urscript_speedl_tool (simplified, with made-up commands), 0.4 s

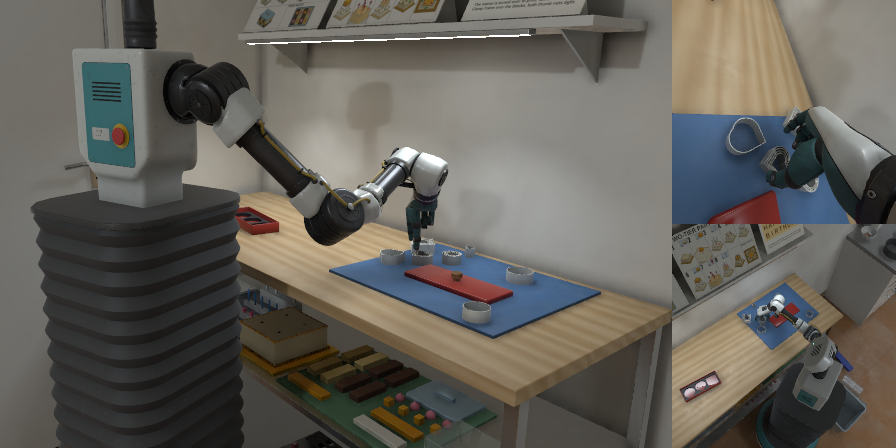R 206 432 1549, 1 100 0, -4 0 100, 45, tips 15 6 124, 15 88 126, 7 43 74, -10 42 64, -22 40 58. Base. Camera 500, 0 25 97, 100 -1 0

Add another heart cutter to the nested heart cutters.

speedl(in_tool([0.094, 0.022, -0.001, 0.00, 0.01, -1.48]), a=5)
rq_move(135)
set_thumb([0.000, 0.000, 0.000])
set_index([0.000, 0.000, 0.000])
set_middle([0.000, 0.000, 0.000])
set_ring([0.000, -0.002, 0.003])
set_little([0.001, -0.003, 0.003])
set_base([0.000, 0.000, 0.000])
